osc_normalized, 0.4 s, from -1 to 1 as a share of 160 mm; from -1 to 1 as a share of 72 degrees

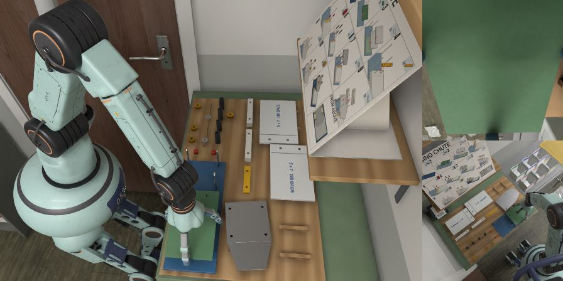R 330 -163 57, 2 0 -100, 86 -51 2, 142, tips 0 -80 147, 71 40 147, -69 39 147. Base. Camera 482 -574 932, -12 64 -76, 99 11 -6

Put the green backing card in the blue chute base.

[-0.001, 0.001, -0.062, 0.000, 0.000, 0.000, -0.83, 0.000, 0.000, 0.000, 0.000, 0.000, 0.000, 0.000, 0.000, 0.000, 0.000, 0.000, 0.000]
